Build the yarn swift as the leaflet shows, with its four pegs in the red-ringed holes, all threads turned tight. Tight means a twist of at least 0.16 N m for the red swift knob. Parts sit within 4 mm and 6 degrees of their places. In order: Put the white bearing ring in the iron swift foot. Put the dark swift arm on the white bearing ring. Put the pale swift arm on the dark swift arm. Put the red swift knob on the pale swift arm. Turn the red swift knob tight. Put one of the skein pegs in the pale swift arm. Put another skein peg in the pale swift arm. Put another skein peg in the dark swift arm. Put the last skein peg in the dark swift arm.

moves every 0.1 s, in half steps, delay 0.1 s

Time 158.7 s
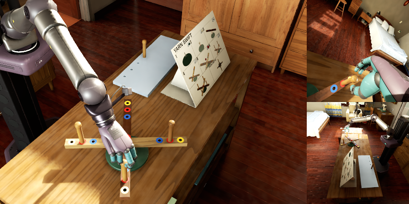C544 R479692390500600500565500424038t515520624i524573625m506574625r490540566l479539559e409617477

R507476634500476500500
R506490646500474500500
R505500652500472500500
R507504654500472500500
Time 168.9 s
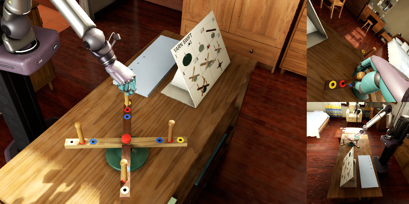C544 R475697470500600500589500453010t515533624i524558626m506558625r490543556l478542551e394584512

R498524502
R498522502
R498520502
hold
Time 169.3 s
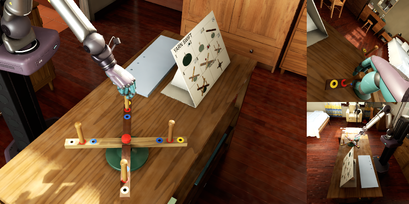C544 R475702470500600500588500453010t515533624i524558626m506558625r490543556l478542551e396586510

Rt503513496i498491497
R498500500
R498500500
hold
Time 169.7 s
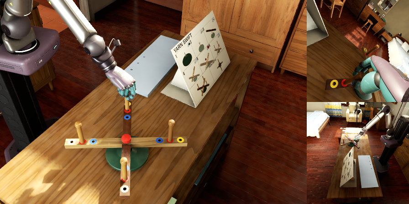C544 R475703470501600500588499453010t515533624i524558626m506558625r490543556l478542551e396586509

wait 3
R498500502
hold
hold
R497506506494500499500t503519493i497488495m500492496
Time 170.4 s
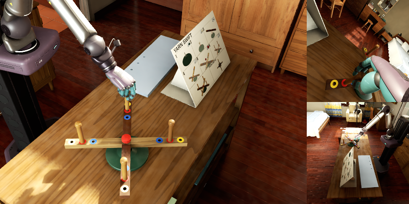C544 R475703470501600500588499453010t515533624i524558626m506558625r490543556l478542551e396587509

R496512509490500498500t503520493i497487495
R498518512490500498500m499491496
R499522506
R498526502
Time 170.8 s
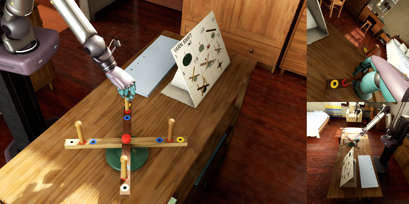C544 R475705471501600496588497454009t515533624i524557626m506558625r490543556l478542551e398587511

R498526500
R498518500
R498508500
R496498497504500501500
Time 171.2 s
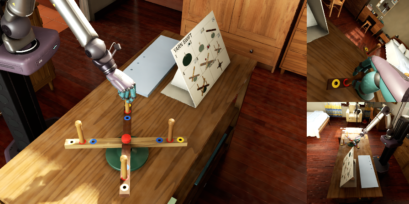C544 R475708471502600495588496453009t515533624i524557626m506557624r490543556l478542551e401588511

R497490493508500502500
R498486491508500502500
R498484491508500500500
hold
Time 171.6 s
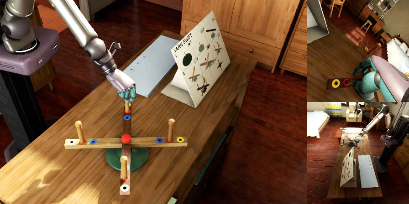C544 R475707471501600498588498453009t515533624i524557626m506557625r490543556l478542551e399588509

hold
hold
hold
R498498500t501510497i498493498m500496498
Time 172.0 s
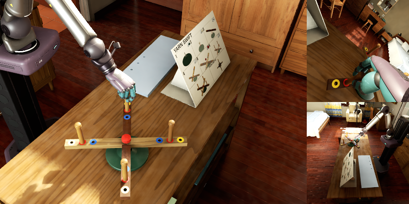C544 R475706470501600500588499453009t515533624i524557626m506557625r490543556l478542551e397588507

Rt499500500i500499500m500499500
Rt500498500i500502500m500502500
Rt500496500i500504500m500504500
Rt500491500i500513500m500512500r500499502l500499501
Rt500481500i499520499m500522500r500496504l501497503
Rt500486500i500517499m500517500r500499505l500499504
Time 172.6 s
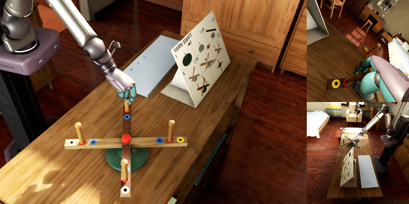C544 R475706470501600500588499453020t515528624i524563626m506562625r490543556l478542551e397588507

Rr500499503l500499503
Ri500503500m501502500r500500506l500501504
Rl501499504
Rr500499504l501499504
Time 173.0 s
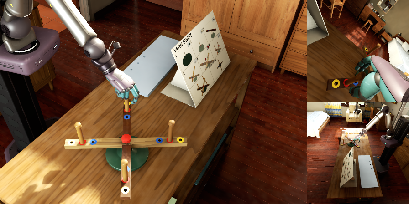C544 R475706470501600500588499453050t515514624i524580625m506579625r490541562l478540556e397588507

hold
Rt500501500
hold
R498488500
R498470500
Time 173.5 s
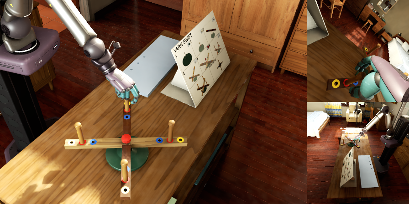C544 R475706470501600500588499453050t515514624i524580625m507579625r490540566l479539559e397588507

R498444500
R498420502
R496402501
R491394504
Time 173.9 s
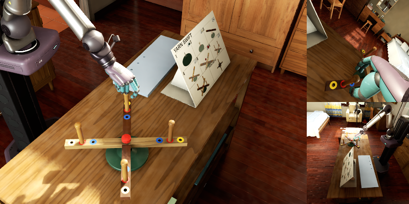C544 R475696470502600500588499453050t515514624i524580625m507579625r490540566l479539559e393585511

R480396510
R464402517
R448412527
R435426532
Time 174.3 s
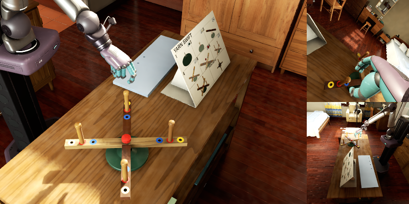C544 R471679472502600500588498453050t515514624i524580625m507579625r490540566l479539559e383579519

R434442534
R444460528
R460476519
hold
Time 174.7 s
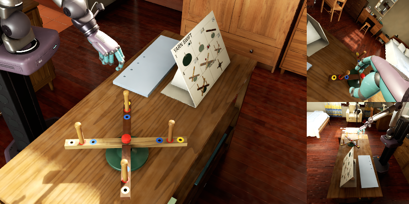C544 R462670477502600500588498453050t515514624i524580625m507579625r490540566l479539559e369575526

R491496504
hold
hold
hold
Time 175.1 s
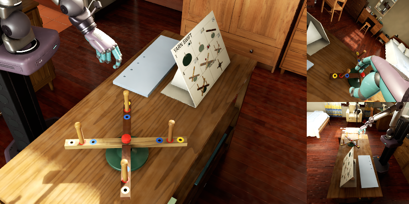C544 R460668478501600500588499453050t515514624i524580625m507579625r490540566l479539559e366574528

hold
hold
hold
hold
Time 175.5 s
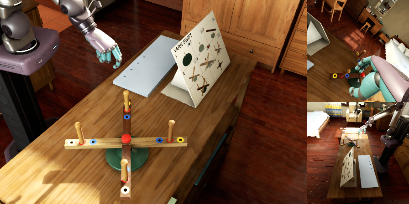C544 R460668478501600500588499453050t515514624i524580625m507579625r490540566l479539559e366575528

hold
hold
hold
hold
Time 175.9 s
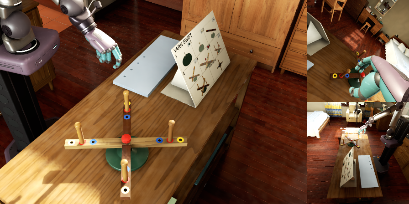C544 R460668478501600500588499453050t515514624i524580625m507579625r490540566l479539559e366575528

done
